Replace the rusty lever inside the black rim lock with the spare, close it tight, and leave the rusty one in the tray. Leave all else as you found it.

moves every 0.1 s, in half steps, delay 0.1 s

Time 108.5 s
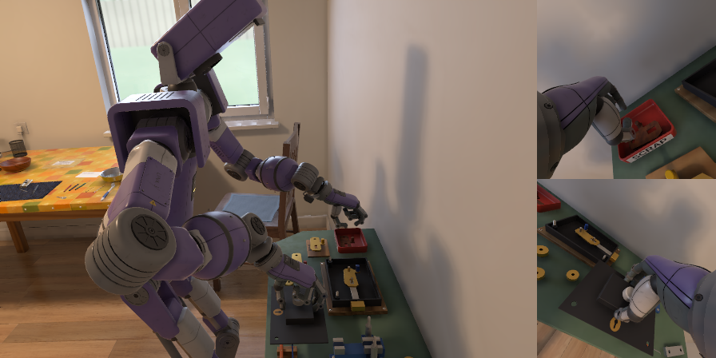C523 R507648424499600500600501498055t514512624i524582625m506582625r489543556e447569364 L555653518519598498402519508009t518470606i518436608m506457573r490460566e468617574

L412492488503492524500e480508501
L420508489503492522500e479510495
L440524490500494518500
L461536493500496512500
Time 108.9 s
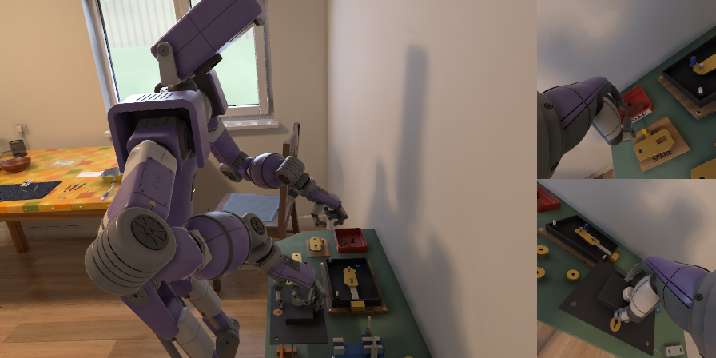C523 R507647424500600500600500498055t514512624i524582625m506582625r489543556e447569364 L537653516505600500400505503009t518470606i518436608m506457574r490460566e464618575

L479542497
L492536499500500502500
L498522500
hold
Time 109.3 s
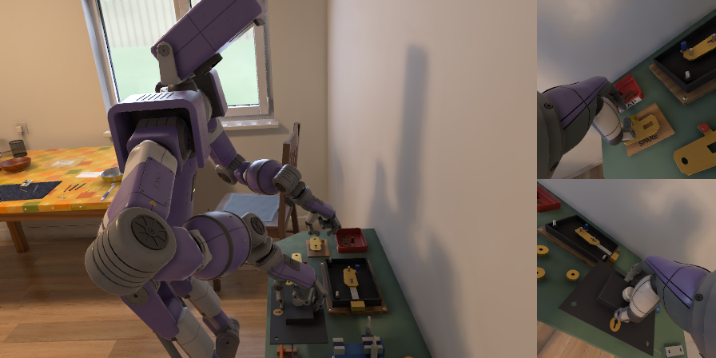C523 R507647424500600500600500498055t514512624i524582625m506582625r489543556e447569364 L533660515500600500400500502009t518470606i518436608m506457574r490460566e460620574

hold
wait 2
L500508498500504500500
Rt504541488m500478493 L499518496500508500500
L500524498
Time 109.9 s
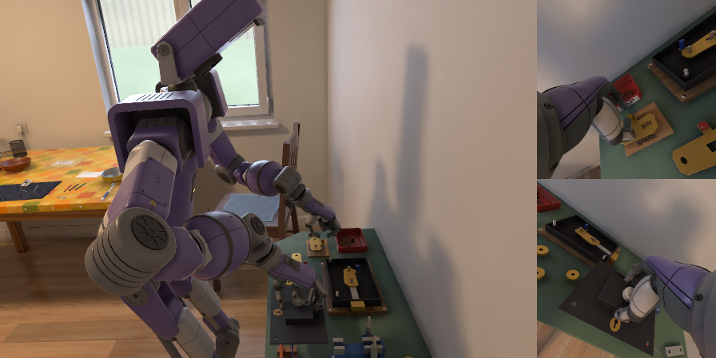C523 R507647424500600500600500498055t514512624i524582625m506582625r489543556e447569364 L533662515500600500400500504009t518470606i518436608m506457574r490460566e460620574

L500524498500504500500t500497500i500503500
L500518498t500495500i500505500
Li500505500
Li501505500
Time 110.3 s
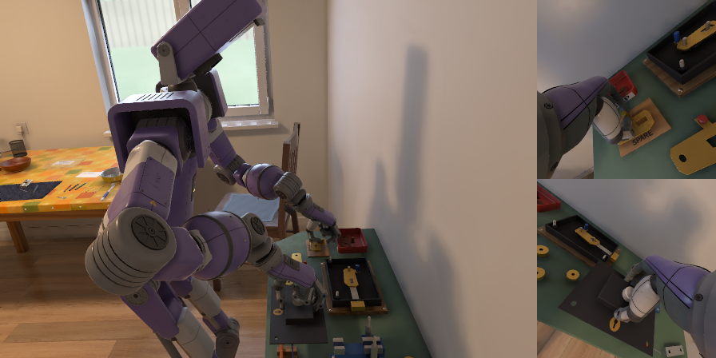C523 R507647424500600500600500498055t515512624i524582625m506582625r489543556e447569364 L533666514500600500400500507004t518467606i518439608m506457574r490460566e459620574

Li501505500
L500500502t500499500i501505500
Li500501500
Lt500499499i500502498
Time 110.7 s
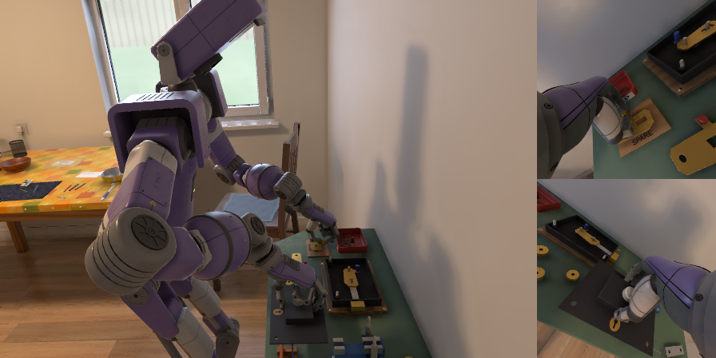C523 R507647424500600500600500498055t515512624i524582625m506582625r489543556e447569364 L533666514500600500400500507001t518466607i519443609m506457574r490460566e459620574

Lt500497498i500504497m500500497r500500497
Lt501495497i501507496
Li501506497m500500497r500500497
L500496500t501493497i501507497m500500497r500500497
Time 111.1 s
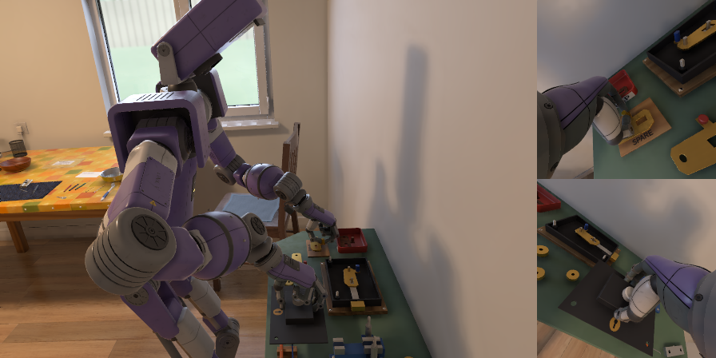C523 R507647424500600500600500498055t515512624i524582625m506582625r489543556e447569364 L533666514500600500400500507000t518465606i519444607m506457571r490460563e459620574

L500488500m500500497
L500478500m500500497r500500497
L500472500m500500497r500499497
L500474500
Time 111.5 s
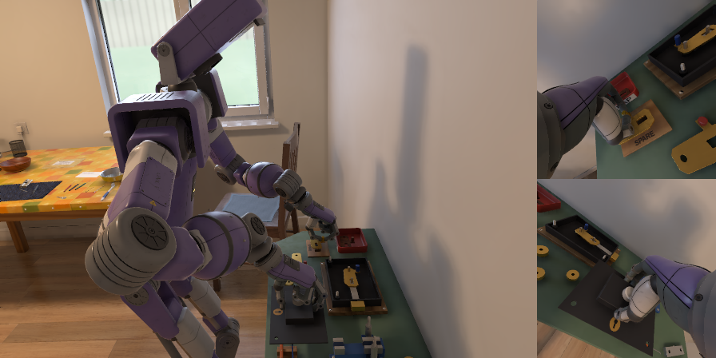C523 R507647424500600500600500498055t515512624i524582625m506582625r489543556e447569364 L533663514500600500400500507000t518465606i519445608m506457568r490460560e459620574

L500486500m500500497r500499498
hold
Lm500499497r500499498
hold
hold
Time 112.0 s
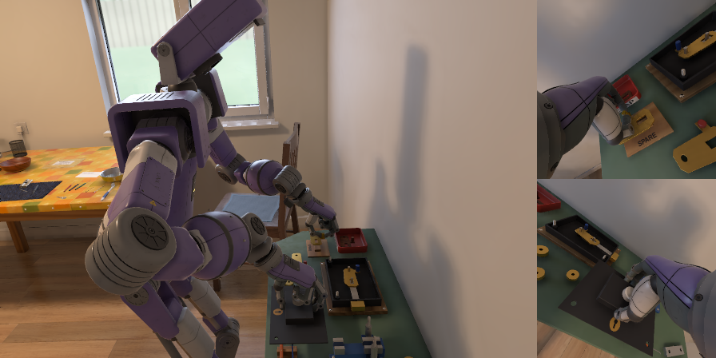C523 R507647424500600500600500498055t515512624i524582625m506582625r489543556e447569364 L533661514500600500400500507000t518465606i519445608m506456564r490458557e460620574

L501480496m500499499r500499499
L504462487
L513462462e535504473
L523474434500502500500
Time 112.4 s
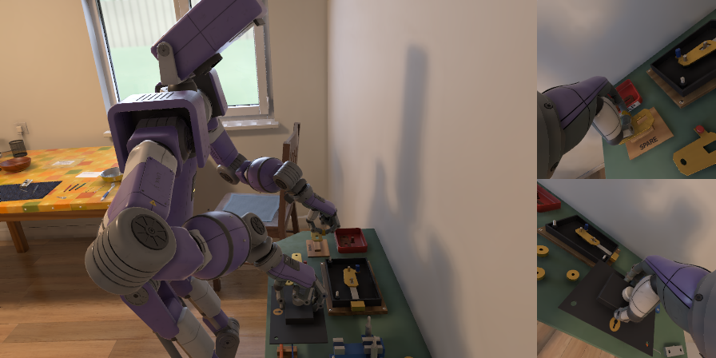C523 R507647424500600500600500498055t515512624i524582625m506582625r489543556e447569364 L534656512500600500400500507000t518465606i519445608m506455562r490457556e462620573

L531484415500504498500
L533494407
L533500407500502498500
L533500405499504496500
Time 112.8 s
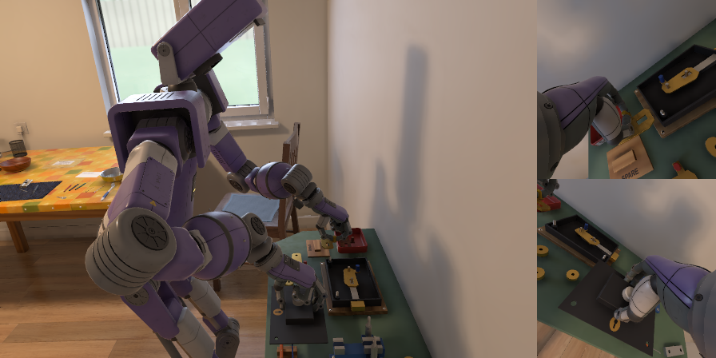C523 R507647424499600500600501497055t515512624i524582625m506582625r489543556e447569364 L541653494501600500400501508000t518465606i519445608m506455562r490457555e471622559

L533498405497504496500e540494424
L532498407497504496500
L532498413
L526502424500502498500
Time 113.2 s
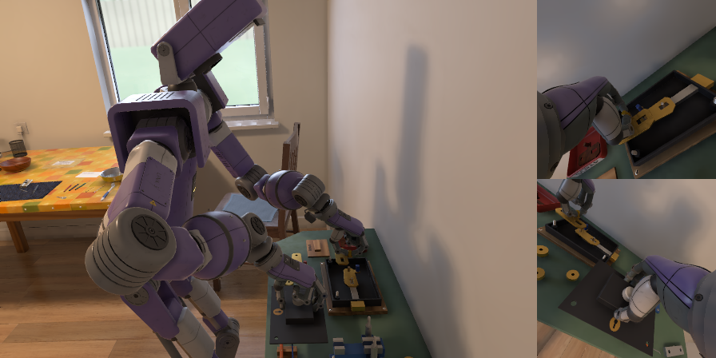C523 R508647424500600500600500497055t515512624i524582625m506582625r489543556e447569364 L548653474503600499401503511000t518465606i519445608m506455562r490457555e480622542

L517512449500502498500
L509520475
L503514494498500498500
L500504498
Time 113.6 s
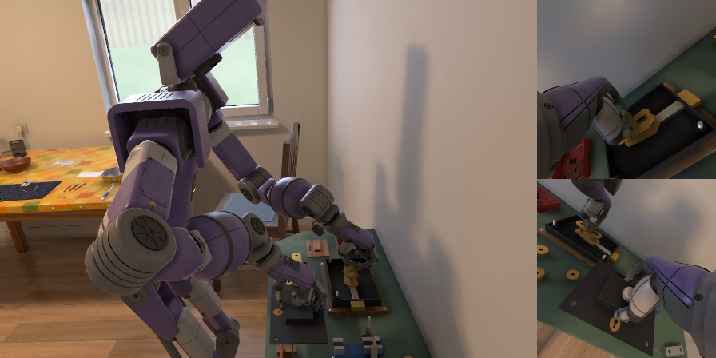C523 R507647424500600500600500498055t515512624i524582625m506582625r489543556e447570364 L551656465504600499401504512000t518465606i519445608m506455562r490457555e483620532

L500500500
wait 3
Rt502541488
hold
hold
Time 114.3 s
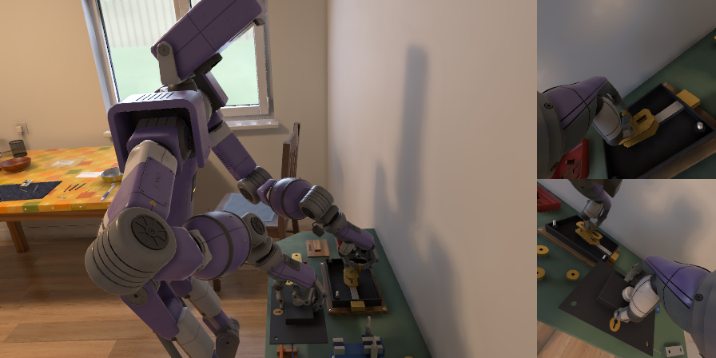C523 R507647424500600500600500498055t515512624i524582625m506582625r489543556e447569364 L551656465505600498401505512000t518465606i519445608m506455562r490457555e483620532

L498502500
L498506502500502500500
L498512502
L500514500
L500514500
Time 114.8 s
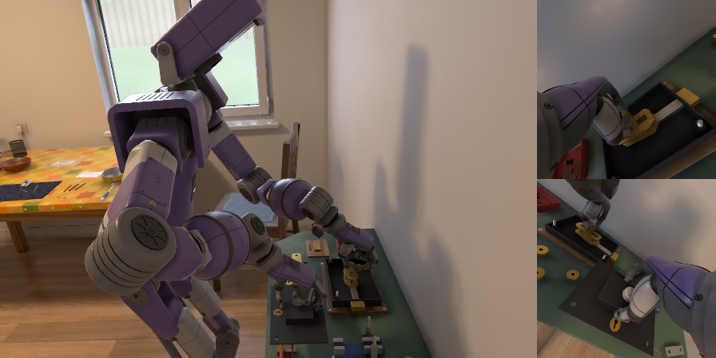C523 R507647424500600500600500498055t514512624i524582625m506582625r489543556e447569364 L551658465505600498401505513000t518465606i519445608m506455562r490457555e482620532

L500512500
L498512500
L498512500
hold
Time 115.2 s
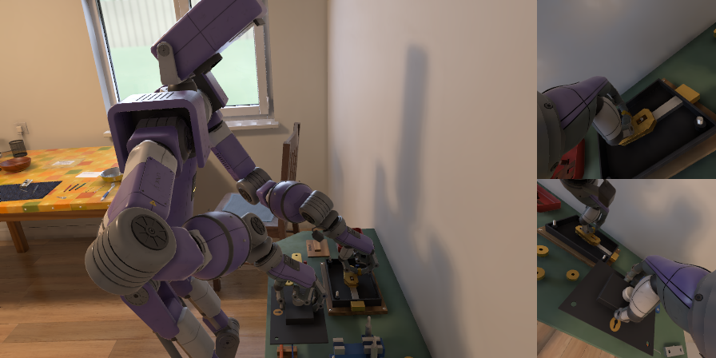C523 R507647424500600500600500498055t514512624i524582625m506582625r489543556e447569364 L551661465505600498401505513000t518465606i519445608m506455562r490457555e482620532

L500502500
hold
hold
hold
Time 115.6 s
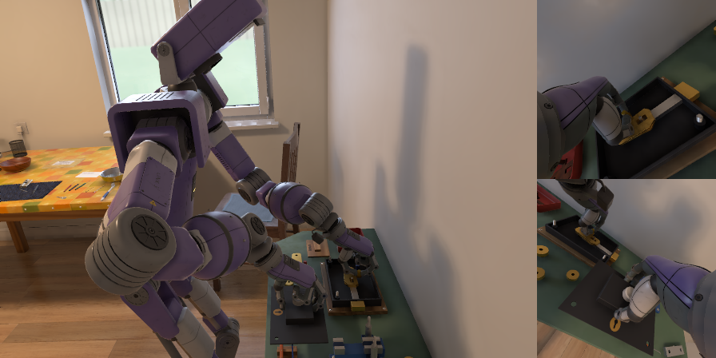C523 R507647424500600500600500498055t514512624i524582625m506582625r489543556e447569364 L551662465505600498401505513000t518465606i519445608m506455562r490457555e482621532

Lt500497499i501504498
Lt500499500i500501500
Lt500501500i500499500
Lt500502500i500498500
Lt500503500i500498499
Lt500503500i499497500
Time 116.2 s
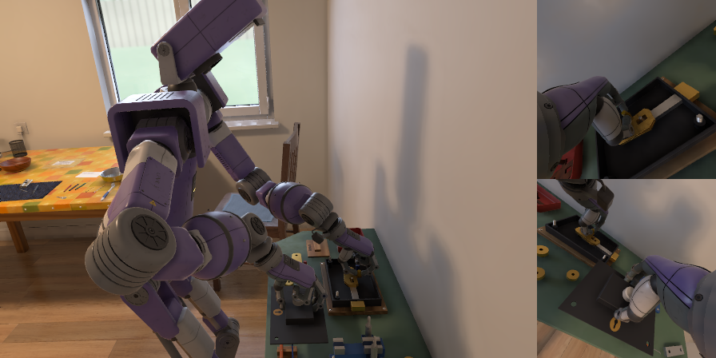C523 R507647424500600500600500498055t514512624i524582625m506582625r489543556e447569364 L551662465505600498401505513002t518466606i518443608m506455562r490457555e482621532

Lt500505501i499493500m500501504r500501504
Lt500503500m500502507r500501505
Lm500501508r500501506
Lm500500506r500501505
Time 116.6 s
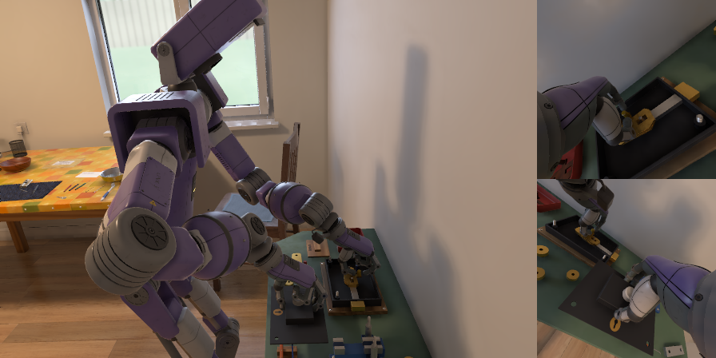C523 R507647424500600500600500498055t514512624i524582625m506582625r489543556e447569364 L551662465505600498401505513009t518471606i518437608m506456566r490458559e482621532

L500490500m500500505r500501505
L498472502m500500502r500501504
L489456510500506500500t500499500m500500502e509496519
L473452522500516502500e506498542
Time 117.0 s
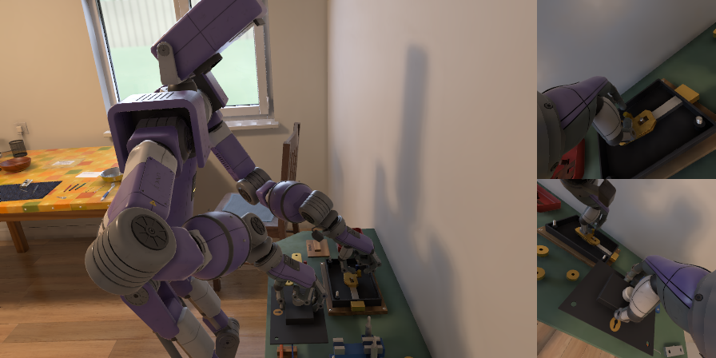C523 R507647424500600500600500498055t514512624i524582625m506582625r489543556e447569364 L551659465505600498401505513010t518471606i518435608m506457573r490459565e482620532

L456462534502526502500
L445482542502532502500
L440496545503534504500
L440500547503534504500
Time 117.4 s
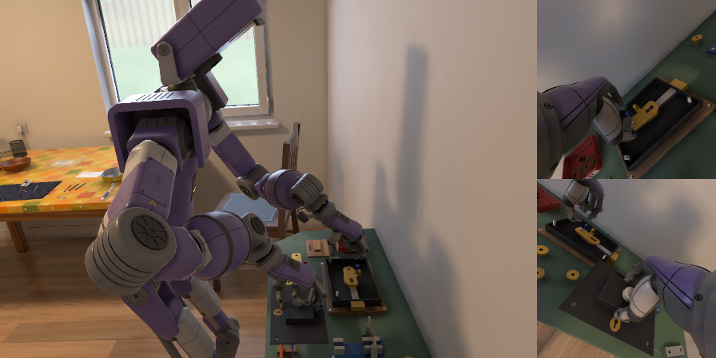C523 R507647424500600500600500498055t514512624i524582625m506582625r489543556e447569364 L543651471504600498404504529009t518470606i518435608m506457574r490460566e481621543

L442500544500534502500
L442500546500536502500
L444502544503534504500
L444504544503534504500
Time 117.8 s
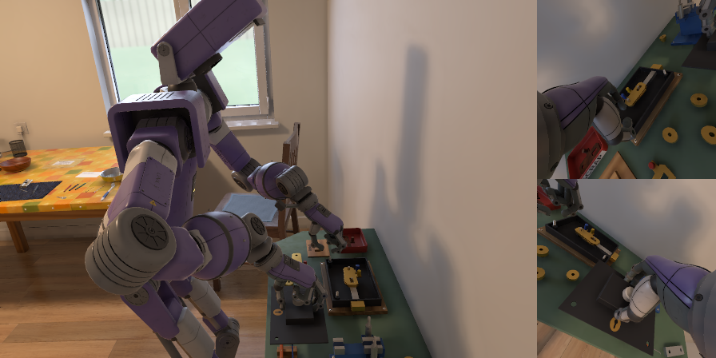C523 R507647424500600500600500498055t514512624i524582625m506582625r489543556e447569364 L530651481502600499415503552009t518470606i518435608m506457574r490460566e475620560

L449510539501530504500
L458522534500526502500
L471534522500516502500
Rt504541488 L482544513500510502500e487494520
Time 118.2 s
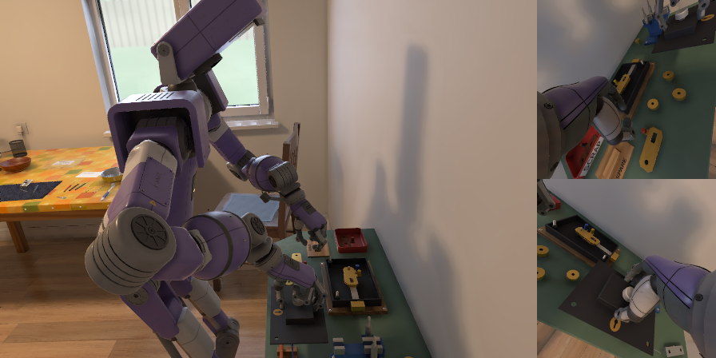C523 R507647424500600500600500498055t514512624i524582625m506582625r489543556e447569364 L520653489501600500428501570009t518470606i518435608m506457574r490460566e470616574

L493544505
L498542502
L500530500
L500514500
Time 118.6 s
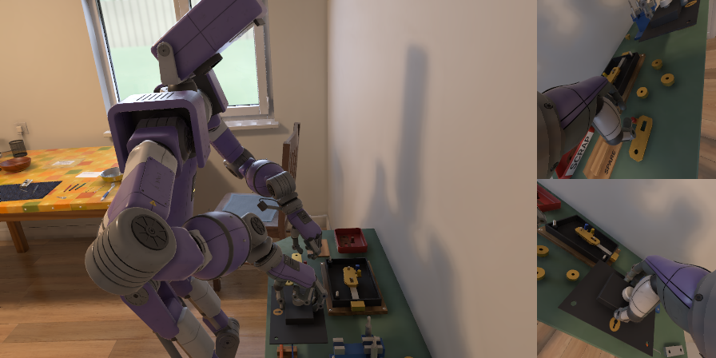C523 R507647424500600500600500498055t515512624i524582625m506582625r489543556e447569364 L517663491500600500431500573009t518470606i518435608m506457574r490460566e467616576

hold
hold
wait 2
L500508500502498500500
L502518500
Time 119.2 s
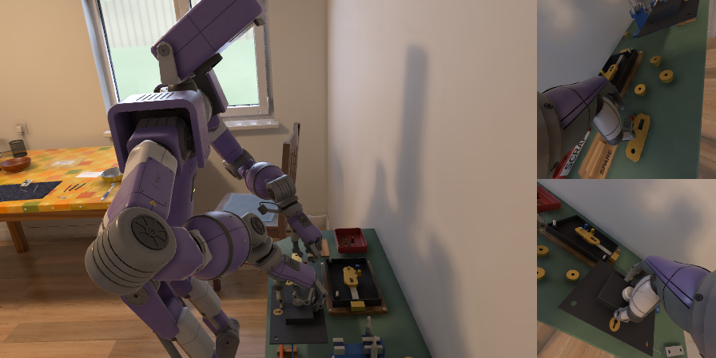C523 R507647424500600500600500498055t515512624i524582625m506582625r489543556e447569364 L517664491500600500431500573009t518470606i518435608m506457574r490460566e467617576

L502524500500498500500
L502522502t500498500i501503499
L500516502t500496500i501506499
hold
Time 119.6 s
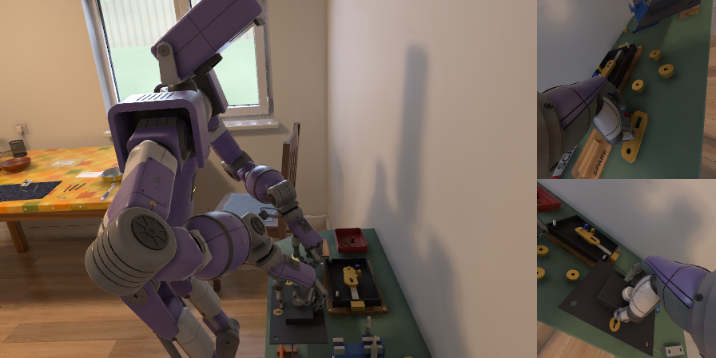C523 R507647424500600500600500498055t515512624i524582625m506582625r489543556e447569364 L518669491500600500430500572008t518469606i518437608m506457574r490460566e466618575

Lt500497500i500505500
L500500500i500504500
Lt499498500i500504500
Lt500503500i501505500
Lt500500499i500501500
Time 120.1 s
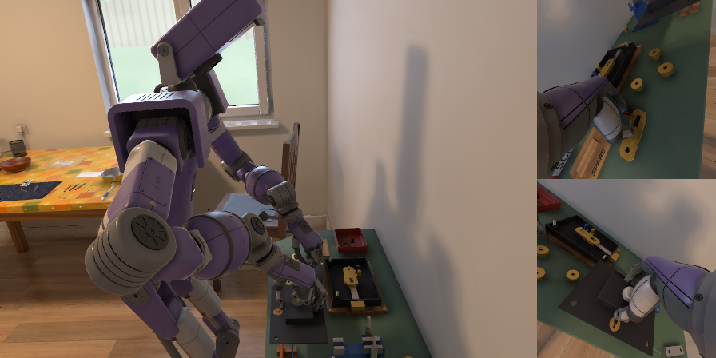C523 R507647424500600500600500498055t515512624i524582625m506582625r489543556e447569364 L518669491500600500430500572001t518466606i518443608m506457574r490460566e466618575

Lt501497498i501502498m500500499r500500498
L498500500t501492497i501503497m500500497r500500497
L500492500i501504497
L500482500i500505498m500500497r500500497
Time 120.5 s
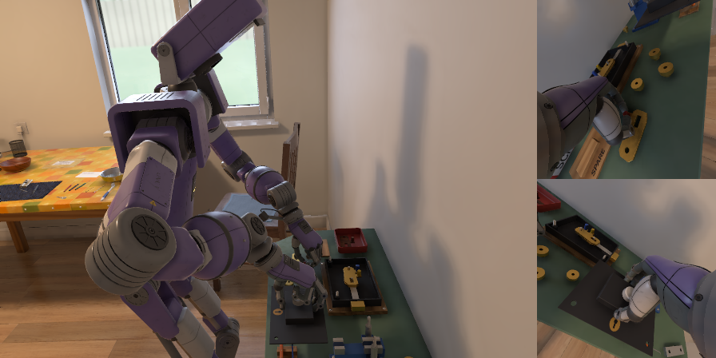C523 R507647424500600500600500498055t515512624i524582625m506582625r489543556e447569364 L518670491500600500430500572000t518466606i519444607m506457573r490460564e465618575

L500474500t500497499i500503499m500500497r500500497
L500472500t500498499m500500497
L500480500m500500497r500500497
Lt500497499m500500497r500499498
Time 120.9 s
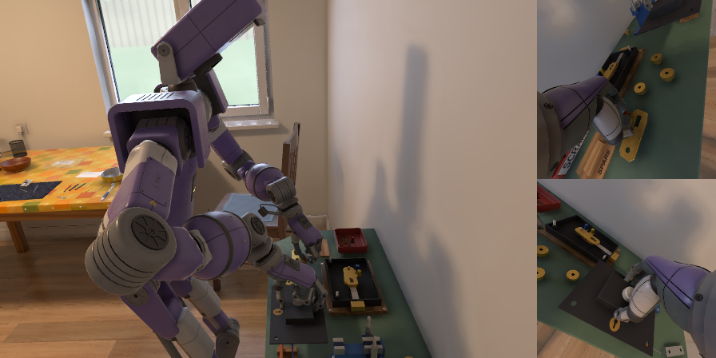C523 R507647424500600500600500498055t515512624i524582625m506582625r489543556e447569364 L518665491500600500430500572000t518465606i519444607m506456569r490460561e466617575

Lt500496498i500504498m500500497r500499498
Lt501495498r500499498
Lt501494497i501505497m500499498
Rt502541488i499480498 Li501506497m500499498r500499498
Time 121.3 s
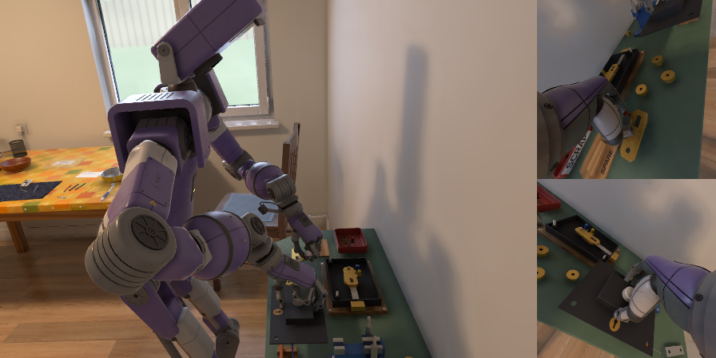C523 R507647424500600500600500498055t515512624i524582625m506582625r489543556e447569364 L518664491500600500430500572000t518465606i519444607m506456565r490459558e467617575

Lt500494497
Lt500493497i501507497m500499499r500499499
L500496500
L500480500t501493497
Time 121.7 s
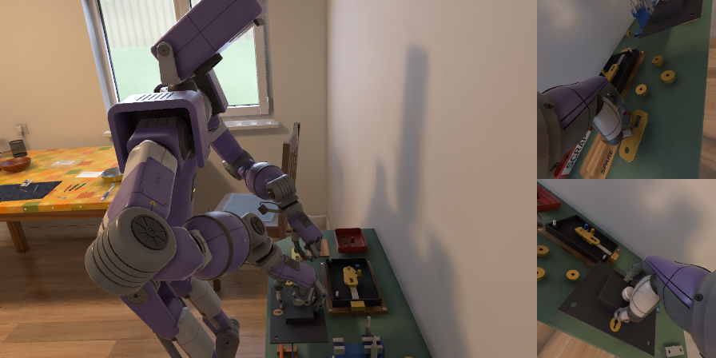C523 R507647424500600500600500498055t514512624i524582626m506582625r489543556e447569364 L518664491500600500430500572000t518465606i519445607m506455563r490457556e467617575

L502462498
L514448488
L530446472
L550464453
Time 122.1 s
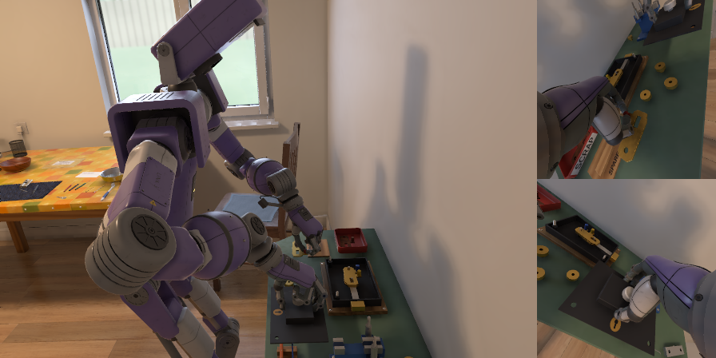C523 R507647424500600500600500498055t514512624i524582626m506582625r489543556e447569364 L519657490500600500430500572000t517465606i519445608m506455563r490457556e469616575

L564484437
L571496432502502500500
L573498431
L571500432
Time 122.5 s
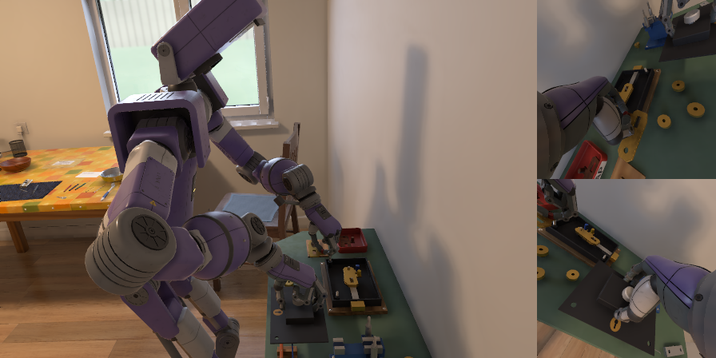C523 R507647424499600500600501497055t514512624i524582626m506582625r489543556e447569364 L531652478500600501431499572000t518465606i519445608m506455563r490457556e481617561

L570500434500500498500
L564500439e545476433
L557502446
L537510465500500498500
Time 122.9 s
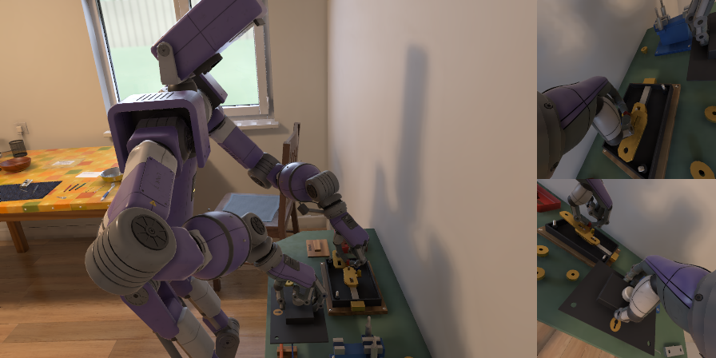C523 R508647424500600500600500497055t514512624i524582626m506582625r489543556e447569364 L547653463500600501431499573000t518465606i519445608m506455563r490457556e494612542

Rt504541488 L520520481
L507516495500500498500
hold
hold
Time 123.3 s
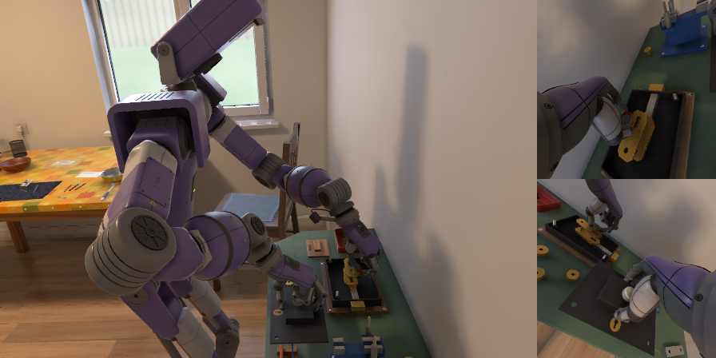C523 R507647424499600500600501498055t515512624i524582626m506582625r489543556e447569364 L551656459500600501431499573000t518465606i519445608m506455563r490457556e495611539

hold
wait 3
L500500500500498498500
L500500500499496496500
L500502500497494494500
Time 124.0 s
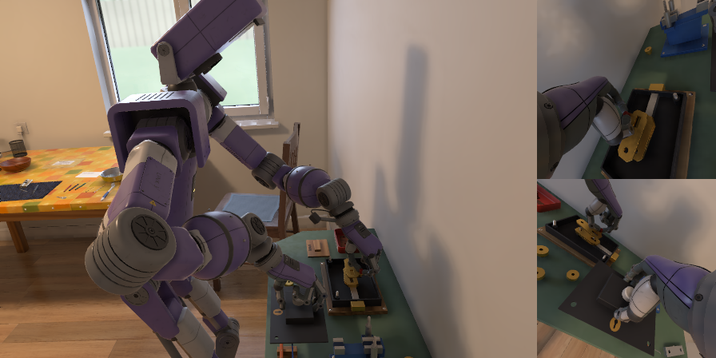C523 R507647424500600500600500498055t515512624i524582626m506582625r489543556e447569364 L552656459501600501431500572000t518465606i519445608m506455563r490457556e494611539

L500504500497494494500
L498508500
L500510500
L500514500
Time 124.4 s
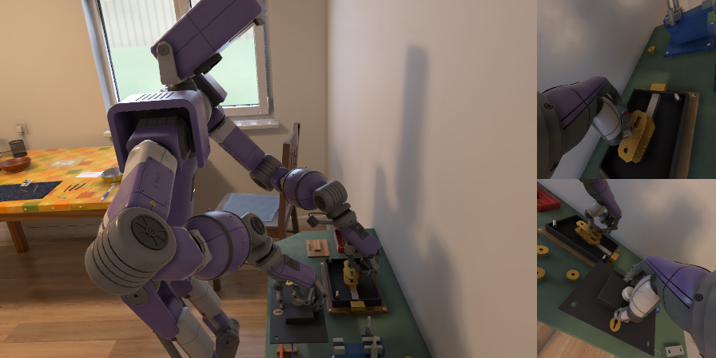C523 R507647424500600500600500498055t515512624i524582626m506582625r489543556e447569364 L552657459505600500429504570000t518465606i519445608m506455563r490457556e492613539

L500514500
L498514500
L500514500
hold
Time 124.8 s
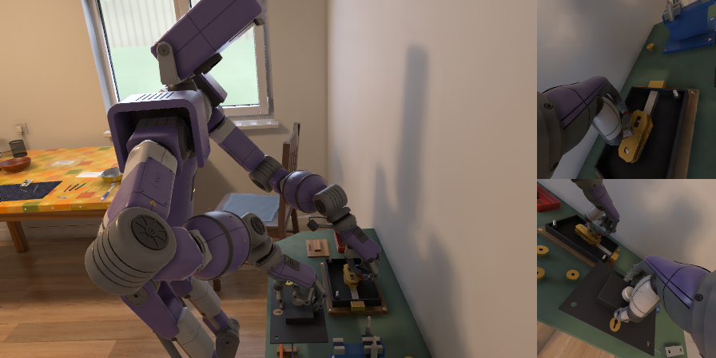C523 R507647424500600500600500498055t515512624i524582626m506582625r489543556e447569364 L552659459505600500429503570000t518465606i519445608m506455563r490457556e492614539

L500502500
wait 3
Lt501497499i501503498
Lt500501500i500501500
Li500499500
Lt500502500i500498500
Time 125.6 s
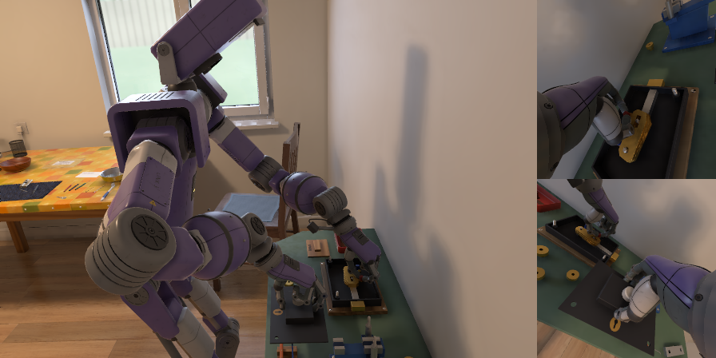C523 R507647424500600500600500498055t515512624i524582626m506582625r489543556e447569364 L552661459505600500429503570001t518466606i519444608m506455563r490457556e492614539

Lt500502500i500498500
Lt500503500i500497500
Lt500506500i499493500m500501504r500501504
Lt500506500m500500506r500502506
Lt500505501m500500506r500503507
